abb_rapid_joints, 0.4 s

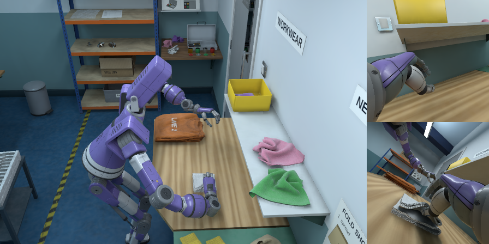R joints 65 47 -63 66 -18 75 63, 461 -142 837, 2 80 -60, 1 60 80, 34, tips 15 22 124, 21 71 125, 4 71 125, -13 71 122. L joints 108 80 -104 114 111 10 -5, 545 227 986, 44 -57 -69, -81 8 -58, 30, tips 15 -24 124, 21 -69 125, 4 -70 125, -13 -70 122. Torso joints 418. Base. Camera 267 -1461 2141, 4 83 -56, 100 -4 1
T_ROB_R: MoveAbsJ [65.1,47.5,-62.9,65.7,-17.8,74.6,62.9], vmax, fine, tool0;
T_ROB_R: g_MoveTo 33.7;
T_ROB_R: Set_thumb [15.1,22.5,124.1];
T_ROB_R: Set_index [20.8,71.0,125.1];
T_ROB_R: Set_middle [4.2,71.3,124.7];
T_ROB_R: Set_ring [-12.7,71.3,121.8];
T_ROB_L: MoveAbsJ [107.8,79.9,-104.0,114.2,111.1,10.1,-5.4], vmax, fine, tool0;
T_ROB_L: g_MoveTo 30.1;
T_ROB_L: Set_thumb [15.4,-24.2,124.1];
T_ROB_L: Set_index [20.7,-68.9,124.8];
T_ROB_L: Set_middle [3.7,-69.7,125.3];
T_ROB_L: Set_ring [-13.1,-70.3,121.9];
Set_torso [417.7];
Set_base [0.0,0.0,0.0];

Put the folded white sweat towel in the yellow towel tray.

T_ROB_R: MoveAbsJ [65.9,49.5,-63.0,67.0,-18.3,74.6,64.1], vmax, fine, tool0;
T_ROB_R: g_MoveTo 34.0;
T_ROB_R: Set_thumb [14.8,22.3,123.9];
T_ROB_R: Set_index [20.7,71.6,125.1];
T_ROB_R: Set_middle [4.8,71.8,125.3];
T_ROB_R: Set_ring [-12.4,70.6,121.7];
T_ROB_L: MoveAbsJ [107.8,79.9,-104.0,114.2,111.2,10.2,-5.5], vmax, fine, tool0;
T_ROB_L: g_MoveTo 30.4;
T_ROB_L: Set_thumb [15.4,-24.3,124.1];
